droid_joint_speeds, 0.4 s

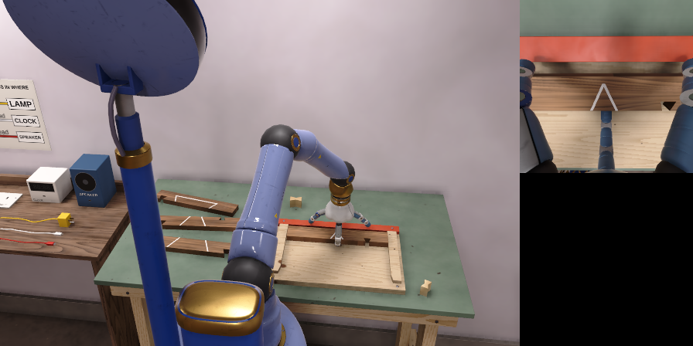R joints 5 51 -25 88 33 42 76, 581 -188 37, 12 1 -99, -50 -86 -7, 141, tips 0 -103 134, 92 54 132, -23 13 147. Torso joints 586. Base. Camera -757 -180 1051, 85 15 -50, 16 -99 -3

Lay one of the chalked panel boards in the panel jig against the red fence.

[0.05, -0.01, 0.07, -0.01, 0.08, -0.14, -0.08, 0.02, 0.000, 0.000, 0.000, 0.000, 0.000, 0.000, 0.007, -0.004, -0.001, 0.000, 0.000, 0.000, 0.000]
